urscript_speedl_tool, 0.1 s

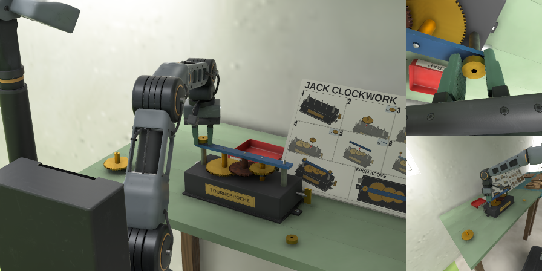R -22 745 1664, 1 100 1, -100 1 5, 26. Base. Camera 893, -1 41 91, 100 3 0

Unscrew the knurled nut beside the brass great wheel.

speedl(in_tool([-0.003, -0.001, 0.004, -0.02, -0.01, -2.00]), a=5)
rq_move(255)
set_base([0.000, 0.000, 0.00])
